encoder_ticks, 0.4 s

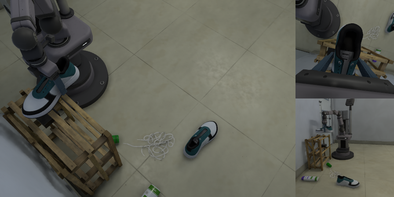R joints 34 8 89 0 83 48, 378 -211 572, -1 1 -100, 99 14 -1, 91. Torso joints 245. Camera 1027 -346 1409, -34 36 -87, 74 67 -1
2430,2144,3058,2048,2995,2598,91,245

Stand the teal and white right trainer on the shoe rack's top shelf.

2514,2214,3062,2043,2919,2589,81,245
